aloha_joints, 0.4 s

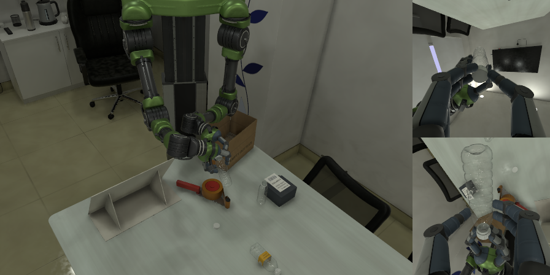R joints -13 41 73 71 -94 124, 626 86 1163, -20 49 -85, 0 -87 -50, 35, tips 0 -26 144, 12 27 146, -12 26 146. L joints -41 -3 113 -91 -87 -34, 561 86 1162, 98 13 -13, -10 97 21, 20, tips 0 20 145, 12 -14 145, -12 -21 146. Torso joints 731. Base. Camera 1646 -131 2131, -77 12 -62, 13 99 2
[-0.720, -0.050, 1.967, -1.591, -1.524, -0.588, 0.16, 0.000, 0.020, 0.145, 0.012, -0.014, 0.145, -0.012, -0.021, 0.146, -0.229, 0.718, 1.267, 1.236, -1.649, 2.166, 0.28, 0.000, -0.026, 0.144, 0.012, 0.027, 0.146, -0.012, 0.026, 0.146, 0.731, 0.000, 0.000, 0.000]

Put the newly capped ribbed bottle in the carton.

[-0.661, -0.146, 1.933, -1.992, -1.133, -0.985, 0.04, 0.000, 0.007, 0.140, 0.012, -0.009, 0.143, -0.012, -0.007, 0.141, -0.229, 0.719, 1.267, 1.236, -1.650, 2.165, 0.16, 0.000, -0.011, 0.140, 0.012, 0.013, 0.143, -0.012, 0.015, 0.143, 0.731, 0.000, 0.000, 0.000]
